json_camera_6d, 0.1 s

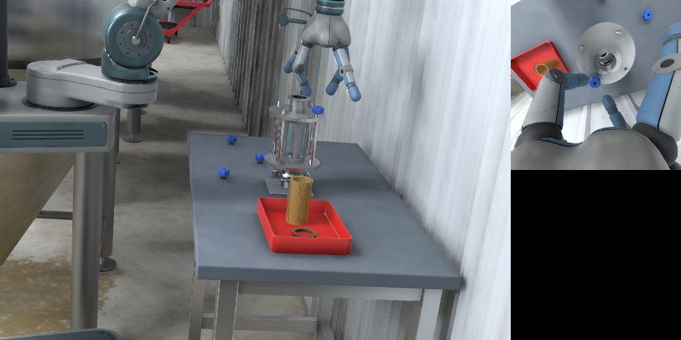R 136 -176 1644, -10 94 33, 85 -9 52, 40, tips 0 -29 157, 123 0 139, 0 30 157, -123 0 139. Camera 577, 10 -95 -31
{"arm": {"position": [0.136, -0.176, 1.644], "rotation": [-0.514, -0.329, 0.792, 0.852, -0.088, 0.516], "gripper": 0.040, "thumb": [0.000, -0.029, 0.157], "index": [0.123, 0.000, 0.139], "middle": [0.000, 0.030, 0.157], "ring": [-0.123, 0.000, 0.139]}}

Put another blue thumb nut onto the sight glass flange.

{"arm": {"position": [0.126, -0.209, 1.659], "rotation": [-0.571, -0.310, 0.760, 0.816, -0.106, 0.569], "gripper": 0.040, "thumb": [0.000, -0.030, 0.157], "index": [0.123, 0.000, 0.139], "middle": [0.000, 0.030, 0.157], "ring": [-0.124, 0.000, 0.139]}}
